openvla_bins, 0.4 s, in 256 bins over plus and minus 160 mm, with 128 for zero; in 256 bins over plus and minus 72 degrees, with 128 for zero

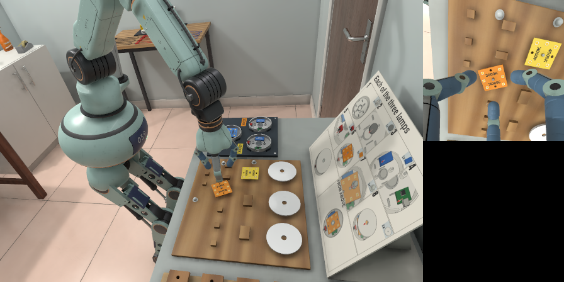R 20 76 776, 14 77 62, 87 21 -45, 52, tips 0 -34 147, 30 17 147, -30 17 147. Base. Camera 617, -14 -78 -61

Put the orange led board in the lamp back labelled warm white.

130 151 134 128 127 127 94 128 128 128 128 128 128 128 128 128 128 128 128
